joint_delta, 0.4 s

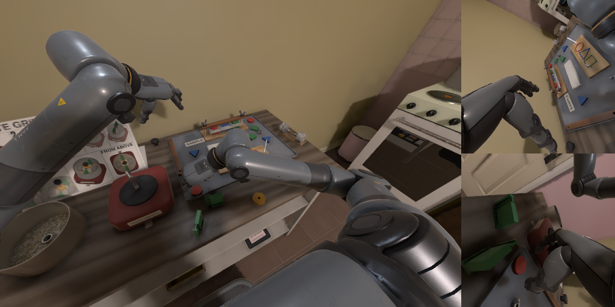R joints 22 57 -33 139 65 -58 -39, 459 -51 61, 45 13 -88, -13 99 8, 36, tips 17 9 124, 27 81 125, 6 44 75, -13 40 67. L joints 66 39 -39 113 55 -78 -6, 600 -21 266, 51 10 -86, -31 95 -8, 96, tips 17 13 122, 29 -106 123, 6 -107 125, -18 -107 121. Torso joints 590. Base. Camera 125 -34 508, 65 -29 -70, -41 -91 0

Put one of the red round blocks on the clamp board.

R486495482489479516487495t500503500i500495500m500500500r500500499 Lt500500500i500500500m500500500r500500500 B500500500
